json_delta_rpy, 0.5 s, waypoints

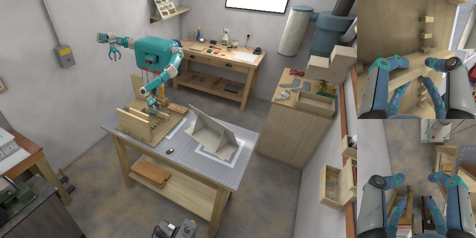R 310 -279 1318, -1 -1 -100, 72 70 -1, 56, tips 0 -34 123, 35 0 123, 0 35 123, -34 0 123. L 506 340 1031, 1 61 -79, -69 57 44, 40, tips 0 28 122, 26 0 121, 0 -26 121, -26 0 121. Base. Camera 1657 1228 2123, -67 -39 -63, -50 86 0

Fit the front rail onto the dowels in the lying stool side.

{"right": {"position": {"x": -0.1, "y": 0.0, "z": 0.0}, "thumb": {"thumb_x": 0.0, "thumb_y": 0.7, "thumb_z": 0.0}, "index": {"index_x": -0.2, "index_y": 0.0, "index_z": 0.0}, "middle": {"middle_x": 0.0, "middle_y": -0.5, "middle_z": 0.0}, "ring": {"ring_x": 0.2, "ring_y": 0.0, "ring_z": -0.1}}, "left": {"position": {"x": 1.1, "y": 17.4, "z": -22.2}, "rotation": {"roll": 0.0, "pitch": -0.1, "yaw": -0.1}, "grip": 0.40, "thumb": {"thumb_x": 0.0, "thumb_y": 4.1, "thumb_z": 1.7}, "index": {"index_x": 6.8, "index_y": 0.0, "index_z": 2.2}, "middle": {"middle_x": 0.0, "middle_y": -6.2, "middle_z": 2.5}, "ring": {"ring_x": -6.2, "ring_y": 0.0, "ring_z": 2.5}}, "base": {"forward": -0.1, "left": 0.0, "turn_left": 0.0}}
